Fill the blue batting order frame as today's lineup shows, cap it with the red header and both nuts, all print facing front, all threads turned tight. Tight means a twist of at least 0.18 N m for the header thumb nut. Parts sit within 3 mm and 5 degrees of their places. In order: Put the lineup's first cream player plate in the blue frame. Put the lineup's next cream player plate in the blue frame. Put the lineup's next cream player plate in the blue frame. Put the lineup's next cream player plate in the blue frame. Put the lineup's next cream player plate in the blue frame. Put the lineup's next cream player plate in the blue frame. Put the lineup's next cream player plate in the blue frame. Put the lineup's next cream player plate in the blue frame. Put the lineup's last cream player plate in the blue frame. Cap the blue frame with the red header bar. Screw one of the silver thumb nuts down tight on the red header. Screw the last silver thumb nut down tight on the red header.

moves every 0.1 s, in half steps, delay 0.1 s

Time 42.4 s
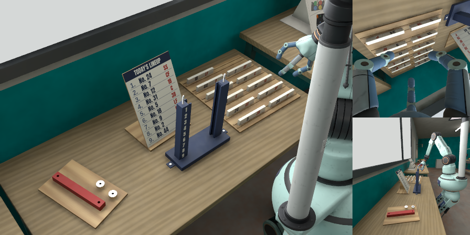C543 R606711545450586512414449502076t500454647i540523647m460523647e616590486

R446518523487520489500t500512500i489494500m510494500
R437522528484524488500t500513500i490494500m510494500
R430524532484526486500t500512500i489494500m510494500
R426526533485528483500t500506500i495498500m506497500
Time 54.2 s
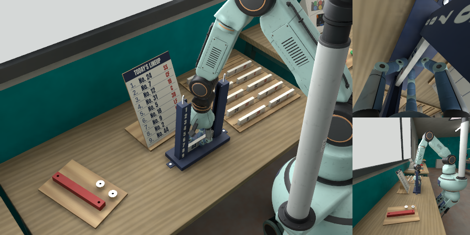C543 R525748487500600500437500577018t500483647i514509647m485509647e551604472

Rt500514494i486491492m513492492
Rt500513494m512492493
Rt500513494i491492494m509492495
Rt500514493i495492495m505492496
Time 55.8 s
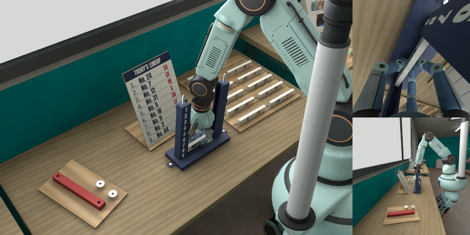C543 R525748487500600500436500577008t500484646i508506644m492506644e551604472

Rt500499500i501500500m499500500
Rt500497500i502501500m498501500
Rt500495500i504502500m496502500
Rt500492500i511505501m490504501
Ri512505502m488505502
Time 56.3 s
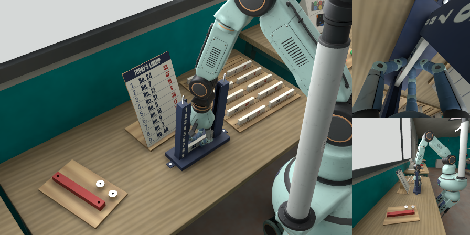C543 R525748487500600500437500577015t500479647i510508644m490508644e551604472

Rt500497500m491504502
hold
Rt500501500
Rm499500501
hold
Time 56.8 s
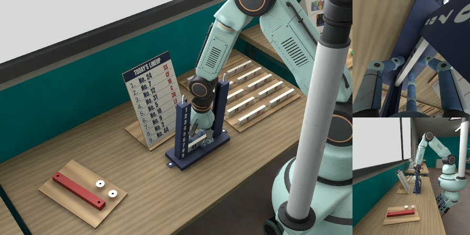C543 R525748487500600500437500577033t500475647i521513646m479513646e551604472

hold
R500488500
R501474498
R509458489
R521448478
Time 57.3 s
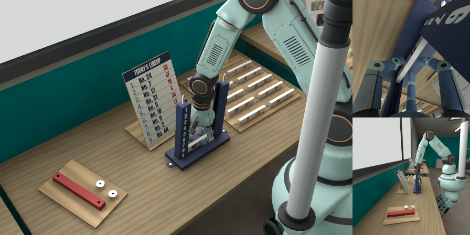C543 R525744486500600500436500577033t500475647i521513646m479512647e553602471

R538454456
R555470442
R570478452
R577484479
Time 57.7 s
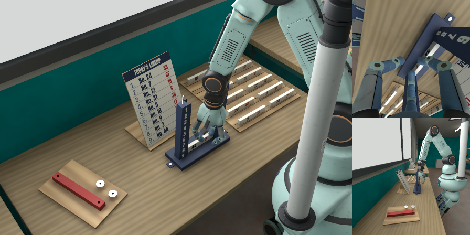C543 R535736477500600501436499577033t500475647i521513646m479512647e561592465

R581490515
R583496546
R583498560
R583500569
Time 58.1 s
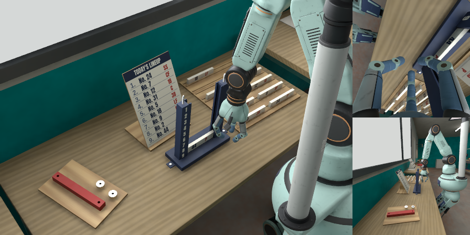C543 R553734482500600500436500577033t500475647i521513646m479512647e570587466

R575500577499502498500
R566500583
R546500593
R525502599
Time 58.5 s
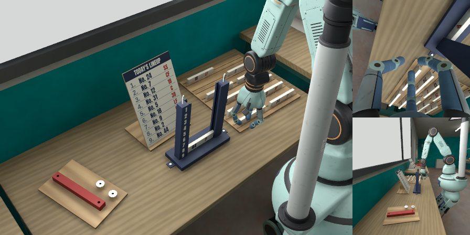C543 R568734499500600499437500578033t500475647i521513646m479512647e579588475

R501502603500502500500
R483502604
R468500602
R461500600
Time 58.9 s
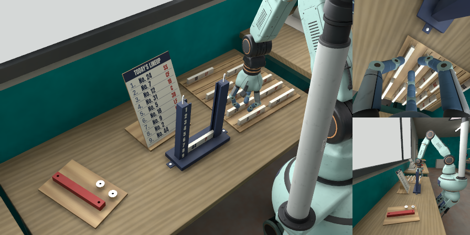C543 R567734521500600499438501578033t500475647i521513646m479512647e581593484

R459500600
R460500598502502499500
R460502598
R460506598
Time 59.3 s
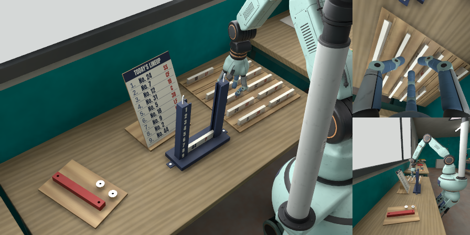C543 R558734542501600499439501579033t500475647i521513646m479512647e578601492

R464518587
R469530571
R483534544
R493530519
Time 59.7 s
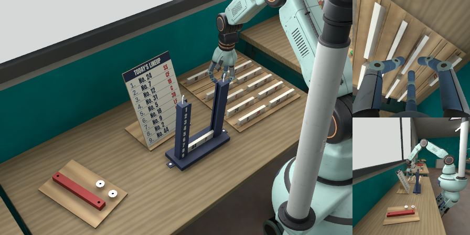C543 R551738559501600499439501579033t500475647i521513646m479512647e574613501

R497516505
hold
hold
hold
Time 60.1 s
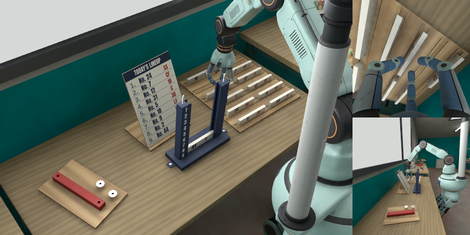C543 R550741561500600500439501579033t500475647i521513646m479512647e573617504

hold
R500510500
R500520500
R500530500501500502500
R500536500
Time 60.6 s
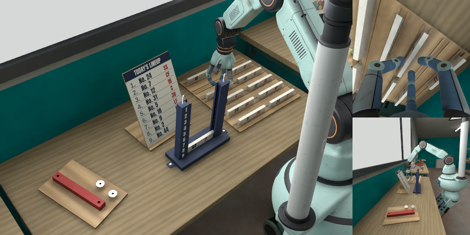C543 R550743561500600499439501579033t500475647i521513646m479512647e573619504

R501534498
R500524500
hold
R500504500
